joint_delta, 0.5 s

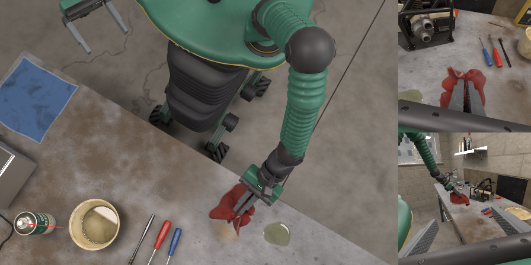R joints 66 21 17 141 58 82 8, 332 -170 1214, 37 90 -21, 92 -33 19, 110. L joints 39 34 1 123 106 30 33, 517 394 1045, 67 -10 -74, -14 -99 0, 7. Torso joints 774. Camera 623 324 2240, -19 -13 -97, -53 85 0

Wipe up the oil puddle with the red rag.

R500501500499500500501500 L552614462399546511487500
